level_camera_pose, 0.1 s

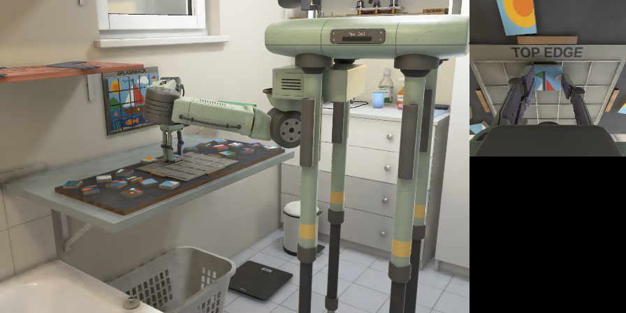R -230 436 1652, 0 100 0, 62 0 78, 46. Base. Camera 490, 0 26 96, 100 2 0
R443609663500600500562500578046 B500500500

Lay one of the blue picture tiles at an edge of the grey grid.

R442610663501600500562500579039
